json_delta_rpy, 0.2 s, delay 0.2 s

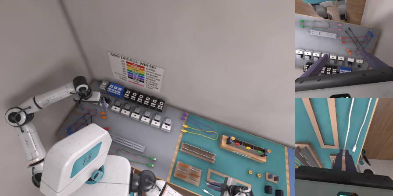R 70 -679 48, 20 39 -90, -90 44 -1, 11. L 430 96 371, 0 0 -100, 0 100 0, 128. Base. Camera -6 -224 1274, 51 0 -86, 5 -100 3

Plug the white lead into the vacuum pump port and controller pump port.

{"right": {"position": {"x": 2.4, "y": 0.1, "z": 55.8}, "rotation": {"roll": -4.0, "pitch": -5.1, "yaw": -5.4}, "grip": 0.00}}
